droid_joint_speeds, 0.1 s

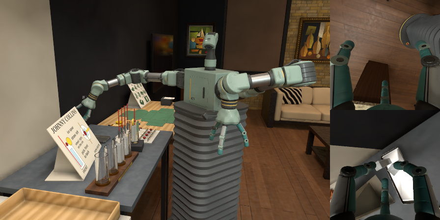R joints 89 66 -105 63 -107 55 4, 600 -619 145, 48 -15 -87, -83 26 -50, 47, tips 0 -32 146, 27 16 147, -27 16 146. L joints 1 110 0 124 -102 96 -87, 320 438 272, 0 0 -100, 0 -100 0, 142, tips 0 82 147, 71 -41 147, -71 -41 147. Torso joints 439. Base. Camera 1048 1115 670, -52 -81 -26, -84 54 1

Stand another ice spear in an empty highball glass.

[-0.14, -0.06, 0.02, -0.11, 0.09, -0.09, -0.03, 0.67, 0.000, 0.000, 0.000, 0.000, 0.000, 0.000, 0.000, 0.000, 0.000, -0.01, 0.00, 0.00, 0.00, 0.00, 0.00, 0.00, 0.00, 0.000, 0.000, 0.000, 0.000, 0.000, 0.000, 0.000, 0.000, 0.000, 0.000, 0.000, 0.000, 0.00]
